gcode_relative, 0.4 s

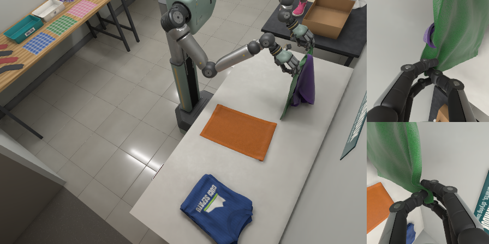R 756 -98 1241, 78 -1 -62, 62 -1 78, 1, tips 0 -9 143, 23 -5 144, 0 9 149, -23 -7 141. L 752 137 1233, 77 0 -64, -64 -1 -77, 0, tips 0 5 142, 23 11 141, 0 -13 150, -23 7 141. Base. Camera 885 -1110 2266, -40 37 -84, 82 56 -14

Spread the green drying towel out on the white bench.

T1 G91 G1 X-55.8 Y-1.1 Z-45.7 A0.0 B2.9 C0.1 S0.0
T2 G91 G1 X-57.4 Y-0.8 Z-45.9 A-0.6 B2.4 C-1.7 S0.0
